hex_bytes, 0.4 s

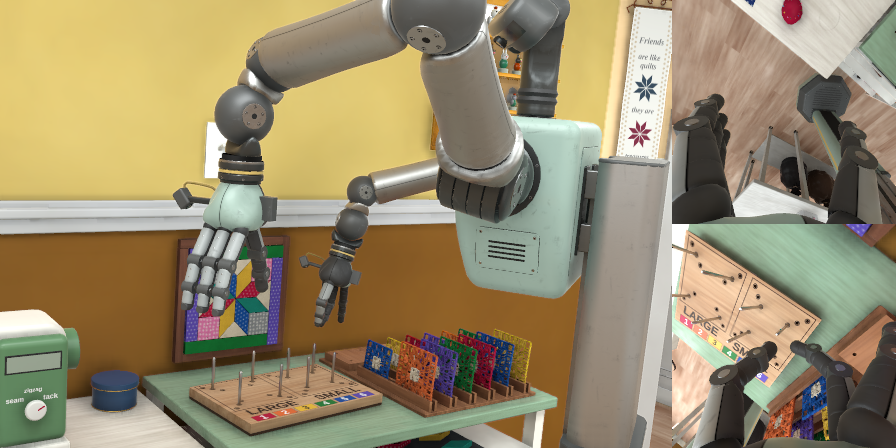R 3 486 1842, -23 95 -21, 23 26 94, 14, tips 0 -17 145, 23 102 129, 0 15 146, -23 103 129. L -117 252 1071, 0 100 0, 41 0 91, 126, tips 0 76 145, 23 -74 147, 0 -74 147, -23 -74 147. Base. Camera 635, 1 14 99, 100 -8 0

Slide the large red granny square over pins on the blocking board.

8297B5617791838A78E2D800800800800800800800800800800800800800800800800800800000800800800800800800800800800800800800800800800
